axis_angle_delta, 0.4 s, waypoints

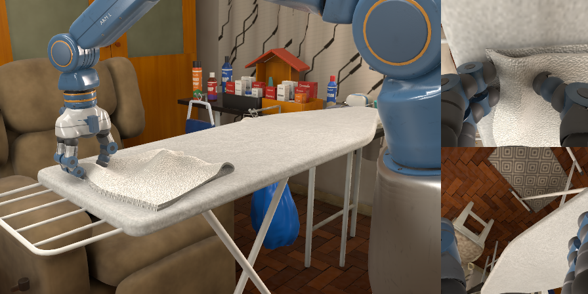R 439 3 1092, 0 0 -100, 0 100 0, 115, tips 0 -72 116, 15 70 117, -15 70 117. L 343 668 907, 2 -2 -100, 72 -69 3, 33, tips 0 29 116, 15 -26 118, -15 -27 118. Camera -496 401 1179, 96 0 -28, 0 -100 -1

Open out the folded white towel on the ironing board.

right position: 0.0 0.0 0.0
left position: 0.4 -0.3 -0.1; rotation: 0.60 0.76 -0.22 0.2; gripper: 1.8; thumb: 0.0 -0.8 0.0; index: 0.0 0.9 -0.1; middle: 0.0 0.9 -0.1
